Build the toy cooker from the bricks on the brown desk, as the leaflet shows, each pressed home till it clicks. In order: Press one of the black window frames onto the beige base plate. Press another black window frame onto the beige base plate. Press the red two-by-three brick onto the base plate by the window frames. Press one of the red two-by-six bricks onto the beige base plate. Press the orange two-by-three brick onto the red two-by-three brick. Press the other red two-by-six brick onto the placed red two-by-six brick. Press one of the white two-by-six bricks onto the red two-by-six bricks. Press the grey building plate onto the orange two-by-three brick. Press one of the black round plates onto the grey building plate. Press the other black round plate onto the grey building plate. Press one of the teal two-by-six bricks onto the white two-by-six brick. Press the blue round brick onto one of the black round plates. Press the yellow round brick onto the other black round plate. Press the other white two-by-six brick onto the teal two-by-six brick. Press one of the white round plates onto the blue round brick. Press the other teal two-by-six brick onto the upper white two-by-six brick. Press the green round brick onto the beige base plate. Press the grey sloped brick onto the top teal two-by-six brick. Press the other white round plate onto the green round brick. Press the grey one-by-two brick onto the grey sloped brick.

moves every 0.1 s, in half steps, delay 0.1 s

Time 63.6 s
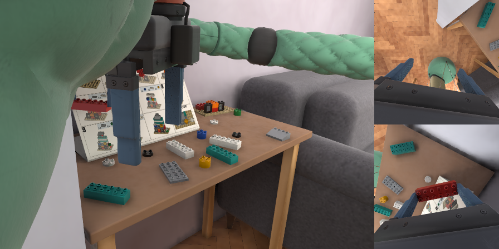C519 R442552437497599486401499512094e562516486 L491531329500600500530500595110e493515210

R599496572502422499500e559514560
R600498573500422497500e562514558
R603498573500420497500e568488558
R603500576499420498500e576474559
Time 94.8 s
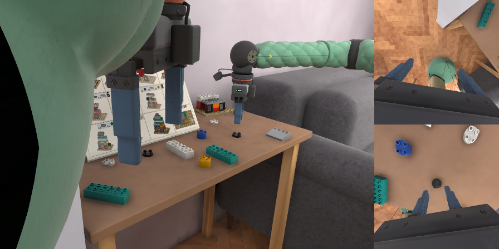C519 R545579486500600500529500596040e662525534 L491531329500600500530500595110e494515209

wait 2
R503522500
R503544500
R503554500
R501548502
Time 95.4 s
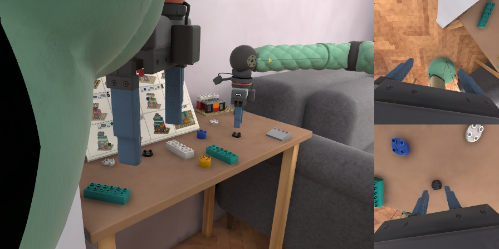C519 R546583486500600500529500596040e662527534 L491531329500600500530500595110e494515209

R503530500
hold
hold
hold
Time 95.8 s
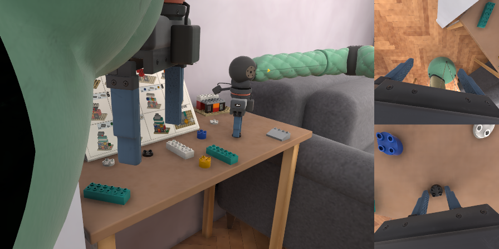C519 R545590486500600500529500596040e662530534 L491531329500600500530500595110e494515209

R502498499500500500460
hold
hold
hold
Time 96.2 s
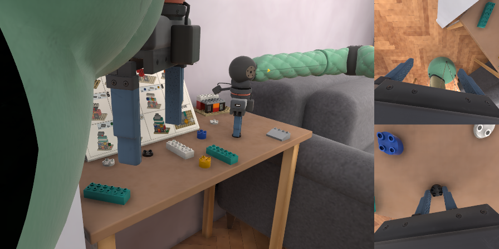C519 R545590486500600500529500596025e662530534 L491531329500600500530500595110e494515209

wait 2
R501494502
R499480506
R499464514500502500500
R488456543500512500500e496480501
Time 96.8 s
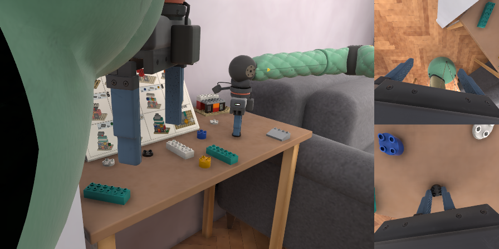C519 R545589487500600500529500596024e662530534 L491531329500600500530500595110e494515209

R477456573500524500500e493478501
R468462600500536500500e490484500
R460466620501544502500e482488499
R457468628501548502500e476492499
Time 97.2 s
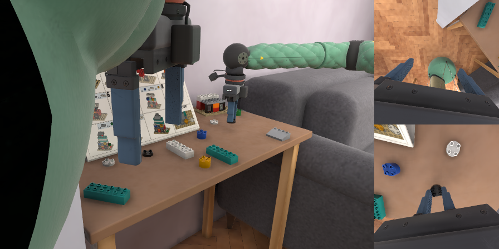C519 R541581500500600499544500590024e662525534 L491531329500600500530500595110e494514209

R458470626501548502500e470490498 Le492504506
R461472627503548500500e460488499
R461474624503546500500e456492497 Le491510508
R461476614501540502500
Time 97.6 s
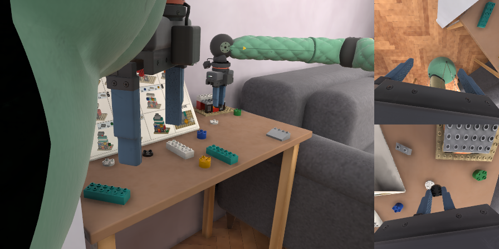C519 R531575527500600499572500569024e658523534 L491532329500600500530500595110e494516209

R468486600501530502500
R480510568501518502500
R491520533
R499516511
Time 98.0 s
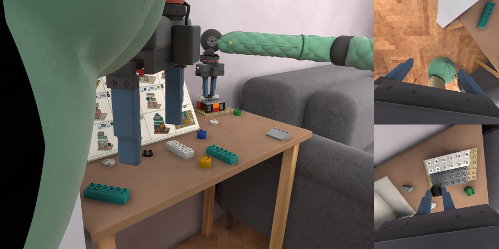C519 R524573547500600499586501552024e650522534 L491531329500600500530500595110e494515209

hold
hold
hold
hold
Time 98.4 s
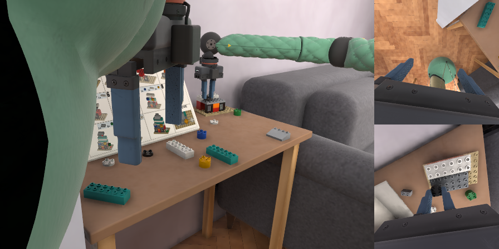C519 R524575549499600500586501551024e650523534 L491531329500600500530500595110e494515209

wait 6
R506500501
R508504504499500498500
R508506504
R506508501
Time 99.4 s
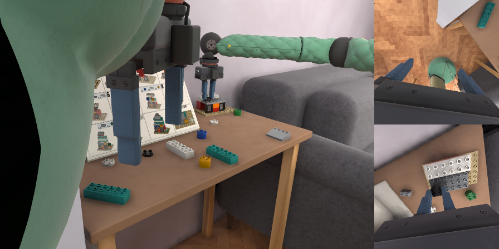C519 R524576549500600500586500552024e650523534 L491531329500600500530500595110e494515209

R503508500
R503510500
R503514500
R503518500499500498500
